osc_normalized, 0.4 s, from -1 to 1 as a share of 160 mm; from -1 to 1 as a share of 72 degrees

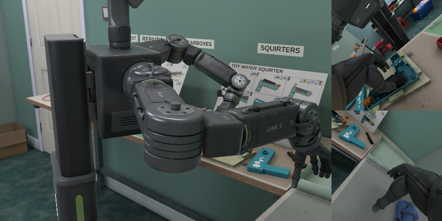R 378 -428 938, 0 0 -100, 97 26 0, 81, tips 13 -10 103, 18 89 104, 3 90 105, -11 90 102, -24 88 86. L 454 102 867, -10 -5 -99, 88 46 -11, 38, tips 12 -14 104, 20 -65 105, 5 -64 105, -8 -34 55, -18 -33 50. Base. Camera -202 -975 1323, 36 89 -29, 93 -38 -1

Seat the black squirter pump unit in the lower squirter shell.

[0.000, 0.000, 0.000, 0.000, 0.000, 0.000, -1.00, 0.000, 0.000, 0.000, 0.000, 0.000, 0.000, 0.000, 0.000, 0.000, 0.000, 0.000, 0.000, 0.000, 0.000, 0.000, -0.027, 0.027, -0.111, -0.007, 0.015, -0.005, 0.06, 0.000, 0.000, 0.000, 0.000, 0.000, 0.000, 0.000, 0.000, 0.000, 0.000, 0.000, 0.000, 0.000, 0.000, 0.000, 0.000, 0.000, 0.000]
